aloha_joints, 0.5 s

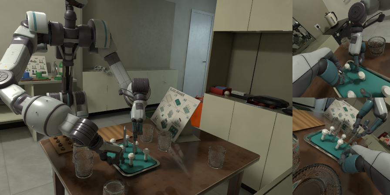R joints 70 23 -75 64 101 -59 -71, 721 7 23, -1 6 -100, -10 99 6, 0, tips 44 96 117, 40 136 150, 7 50 80. L joints 36 23 -20 106 30 -80 4, 688 146 145, -1 0 -100, -91 41 1, 2, tips 22 -42 152, 24 -73 154, 9 -56 86. Torso joints 537. Base. Camera 1494 -330 572, -81 53 -24, 53 85 7
[0.621, 0.401, -0.354, 1.850, 0.521, -1.401, 0.063, 0.02, 0.022, -0.042, 0.152, 0.024, -0.073, 0.154, 0.009, -0.056, 0.086, 1.225, 0.403, -1.317, 1.113, 1.765, -1.024, -1.246, 0.00, 0.044, 0.096, 0.117, 0.040, 0.136, 0.150, 0.007, 0.050, 0.080, 0.537, 0.000, 0.000, 0.000]

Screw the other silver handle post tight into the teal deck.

[0.625, 0.400, -0.353, 1.847, 0.523, -1.401, 0.061, 0.00, 0.020, -0.055, 0.150, 0.028, -0.061, 0.151, 0.009, -0.056, 0.087, 1.237, 0.397, -1.348, 1.116, 1.717, -1.009, -1.204, 0.00, 0.045, 0.096, 0.118, 0.038, 0.127, 0.153, 0.007, 0.050, 0.080, 0.536, 0.000, 0.000, 0.000]
